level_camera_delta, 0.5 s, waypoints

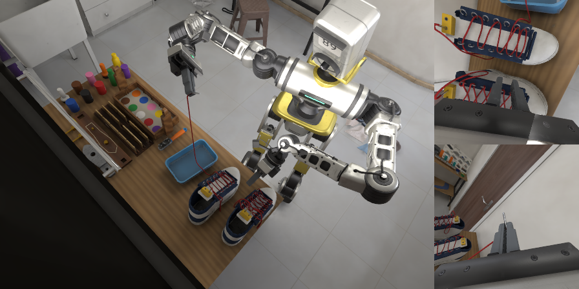R -45 576 489, 17 10 -98, -50 -85 -17, 3. L 179 948 373, -50 79 -36, 52 61 60, 18. Base. Camera 1859, 5 87 49, 100 -5 0

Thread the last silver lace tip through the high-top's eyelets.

R484644449528504498497 L500500500500500500500 B500500500
